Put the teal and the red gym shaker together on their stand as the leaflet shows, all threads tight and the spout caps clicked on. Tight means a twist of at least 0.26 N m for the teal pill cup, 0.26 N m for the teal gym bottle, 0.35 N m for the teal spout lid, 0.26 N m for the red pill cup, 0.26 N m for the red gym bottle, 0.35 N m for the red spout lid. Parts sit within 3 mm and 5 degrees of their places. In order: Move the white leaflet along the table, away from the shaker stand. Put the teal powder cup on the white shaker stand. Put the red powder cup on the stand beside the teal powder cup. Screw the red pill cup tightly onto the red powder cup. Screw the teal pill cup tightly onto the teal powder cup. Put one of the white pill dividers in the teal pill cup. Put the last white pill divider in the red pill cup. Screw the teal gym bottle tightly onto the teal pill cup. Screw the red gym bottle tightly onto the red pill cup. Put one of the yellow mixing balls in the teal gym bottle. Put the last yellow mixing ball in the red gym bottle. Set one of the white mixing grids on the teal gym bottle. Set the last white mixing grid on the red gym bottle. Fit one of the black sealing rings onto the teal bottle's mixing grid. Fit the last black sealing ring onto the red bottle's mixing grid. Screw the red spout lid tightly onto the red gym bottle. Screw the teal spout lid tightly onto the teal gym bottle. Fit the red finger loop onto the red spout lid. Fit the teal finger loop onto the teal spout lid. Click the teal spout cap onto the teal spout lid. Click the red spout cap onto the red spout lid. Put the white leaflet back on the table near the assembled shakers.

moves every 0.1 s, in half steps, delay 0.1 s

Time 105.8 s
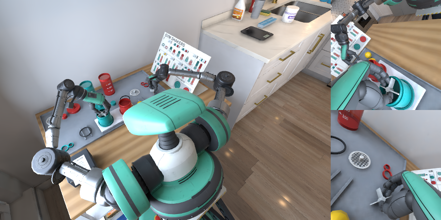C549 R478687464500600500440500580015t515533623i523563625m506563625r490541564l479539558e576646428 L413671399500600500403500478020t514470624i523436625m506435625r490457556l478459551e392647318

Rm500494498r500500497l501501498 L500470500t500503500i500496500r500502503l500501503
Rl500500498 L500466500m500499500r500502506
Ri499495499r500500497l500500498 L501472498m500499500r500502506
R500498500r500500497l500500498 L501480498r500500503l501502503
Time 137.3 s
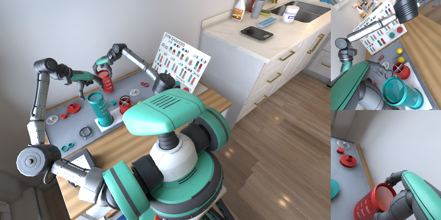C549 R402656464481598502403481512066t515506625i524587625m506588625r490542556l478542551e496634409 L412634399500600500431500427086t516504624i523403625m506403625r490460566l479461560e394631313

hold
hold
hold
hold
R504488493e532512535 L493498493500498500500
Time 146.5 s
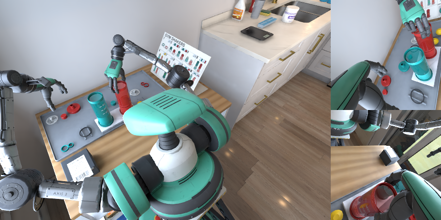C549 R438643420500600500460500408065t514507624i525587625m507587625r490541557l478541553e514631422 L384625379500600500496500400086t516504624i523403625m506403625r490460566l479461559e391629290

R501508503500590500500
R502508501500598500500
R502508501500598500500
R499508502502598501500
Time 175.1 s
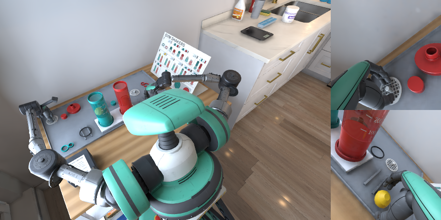C549 R477685438500600500420500560059t515510624i524584626m507584626r490540566l479539560e582642425 L330689405500600500561500421026t515474625i523433625m506433625r490460566l479461559e391647315

hold
Rt500503500i500497500m500497500
Rt500509500i500492500m500491500
Rt500512500i500488500m500488500
Rt500511500i500489500m500488500
Rt500503499i499498499m500498499
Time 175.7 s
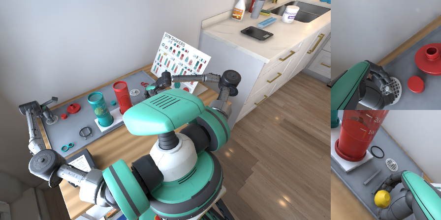C549 R476685438500600500420500560040t515519625i524574626m507574626r490540566l479539560e581642425 L330689405500600500561500421026t515474625i523433625m506433625r490460566l479461559e391647315

Rt501508498i499497499m499497498r500501498l500501498
Rt501514497i499494499m499494498r500500497l501500497
Rt501515497i499492499m500492498r500500497l501501497
R500496500t501515497i499491498m500492498r500500497l501501497
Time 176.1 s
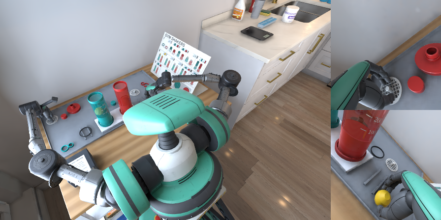C549 R476685438500600500420500560035t515522624i523572625m506572625r490540564l479539557e581642425 L330689405500600500561500421026t515474625i523433625m506433625r490460566l479461559e391647315

R500490500t501515497i499490498m500491498r500500497
R500480500t501516497r500500497l500500498
R501468498r500500497l500500498
R501462498
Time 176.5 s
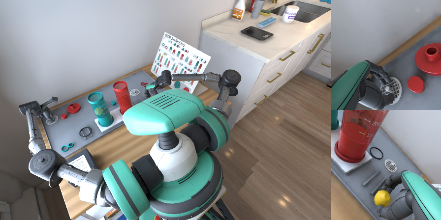C549 R477683438500600500420500560034t515522624i523571625m506571625r490540560l479540555e581641425 L330689405500600500561500421026t515474625i523433625m506433625r490460566l479461559e391647315

R500470500t501517496i499492498r500501497l500501498
R500478500
R500488500
Rr499501499l500501499
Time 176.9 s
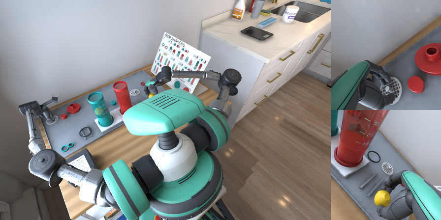C549 R476677438500600500420500560034t515522624i523571625m506571625r490541557l479541552e581640425 L330689405500600500561500421026t515474625i523433625m506433625r490460566l479461559e391647315

hold
hold
R498488499r500502499l500500499
R497474498
R492452494500498500500
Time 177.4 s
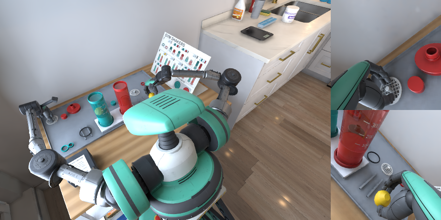C549 R476675438500600500420500560034t515522624i523571625m506571625r490543556l478542551e580639425 L330689405500600500561500421026t515474625i523433625m506433625r490460566l479461559e391647315

R486432493500494500500
R482414491501492498500e472462503
R479402488500490500500e468454501
R474398488500490500500
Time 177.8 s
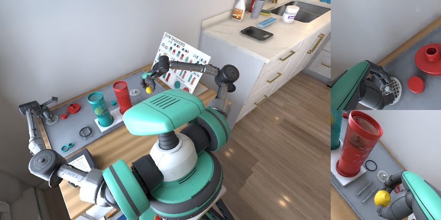C549 R473659437500600500417500557034t515522624i523571625m506571625r490543556l478542551e576634426 L330689405500600500561500421026t515474625i523433625m506433625r490460566l479461559e391647315

R473400487500490500500
R468406484500490500500
R460410481500490500500
R449424476500488500500e437456494
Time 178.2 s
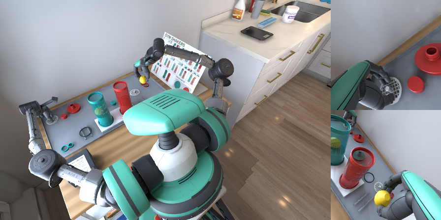C549 R466638434500600500413500550034t515522624i523570625m506571625r490543556l478542551e567625426 L330689405500600500561500421026t515474625i523433625m506433625r490460566l479461559e391647315

R438440471500488500500e435458490
R425462465500490500500e426464489
R418480460500490500500e424472488
R424496462502490501500e433482489
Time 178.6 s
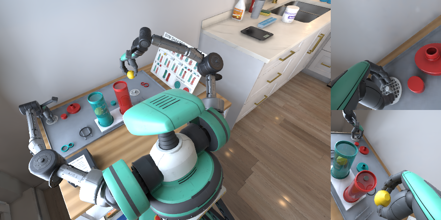C549 R452627427501600500409501542034t515522624i523570625m506571625r490543556l478542551e552616425 L330689405500600500561500421026t515474625i523433625m506433625r490460566l479461559e391647315

R434504469501492503500e446490491
R455504477
R474504488
R490502493
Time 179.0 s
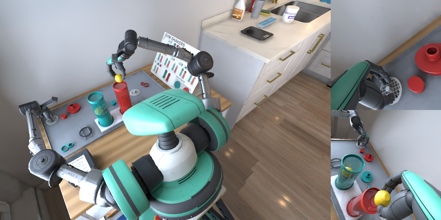C549 R440627421501600500408501538034t515522624i523570625m506571625r490543556l478542551e539613422 L329689405500600500561500421026t515474625i523433625m506433625r490460566l479461559e391647315

hold
hold
hold
R500506500
R501516498
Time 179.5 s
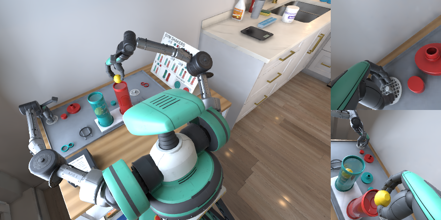C549 R438628421500600500408500538034t515522624i523570625m506571625r490543556l478542551e538613422 L330689405500600500561500421026t515474625i523433625m506433625r490460566l479461559e391647315

R501522498
R503524499
R501522498
R501520498
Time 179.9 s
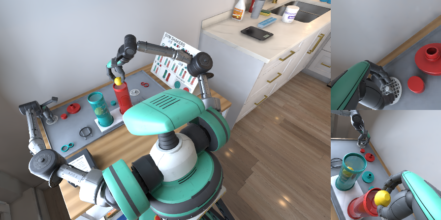C549 R439632420500600500408500538034t515522624i523570625m506571625r490543556l478542551e539615423 L330689405500600500561500421026t515474625i523433625m506433625r490460566l479461559e391647315

R501514498
R502508501
R500504500
hold
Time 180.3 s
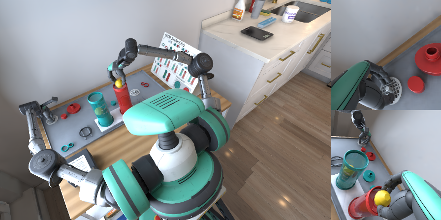C549 R439635420500600500408500538034t515522624i523570625m506571625r490543556l478542551e540616424 L330689405500600500561500421026t515474625i523433625m506433625r490460566l479461559e391647315

hold
R501498498t500517496m500493498
hold
hold
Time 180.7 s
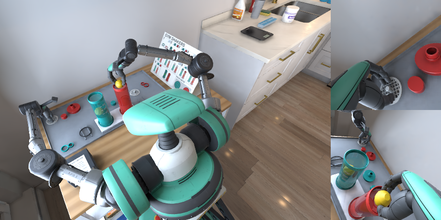C549 R439636420500600500408500538034t514522624i523570625m506571625r490543556l478542551e540616424 L330689405500600500561500421026t515474625i523433625m506433625r490460566l479461559e391647315

Rt501508498i500496499m500496499 Lt500494500i500505500m500505500
Rt501500500i500501500m500499500
Rt501499500m500501500 Lt500494500i500505500
Rt500499500i500502500m500502500 Lt500495500i500505500m500505500
